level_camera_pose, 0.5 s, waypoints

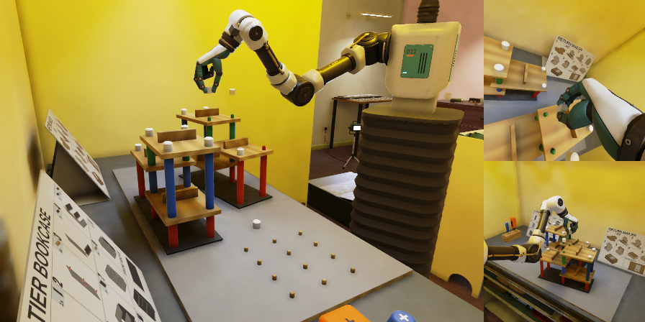R -105 86 1070, 0 100 0, -100 0 3, 11, tips 14 34 124, 25 58 126, 6 61 125, -10 41 60, -21 40 55. Base. Camera 450, 0 30 96, 100 -1 0
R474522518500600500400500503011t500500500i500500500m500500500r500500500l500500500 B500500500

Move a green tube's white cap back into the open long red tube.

R474519518500600500400500503000t503522492i497488496m500490496r500501497l500502496
